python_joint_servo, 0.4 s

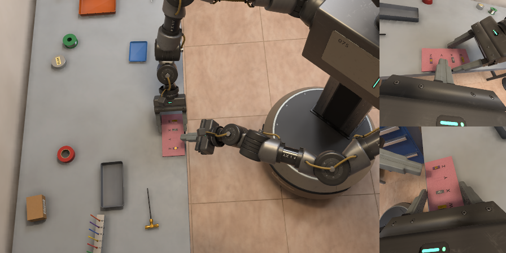R joints -66 133 7 99 23 6 -85, 582 -373 18, 51 51 -69, 71 -71 0, 79. L joints 68 -15 -86 60 -24 -24 -104, 586 -306 50, 43 -73 -53, -87 -50 0, 0. Torso joints 659. Camera 901 130 1521, -23 -29 -93, -68 73 -6
right.servo_j([-1.158, 2.320, 0.121, 1.723, 0.393, 0.106, -1.486])
right.gripper.move(0.079)
left.servo_j([1.185, -0.259, -1.493, 1.052, -0.419, -0.411, -1.818])
left.gripper.move(0.000)
torso.move(0.659)

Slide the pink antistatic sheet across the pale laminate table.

right.servo_j([-1.159, 2.320, 0.122, 1.722, 0.393, 0.107, -1.486])
right.gripper.move(0.092)
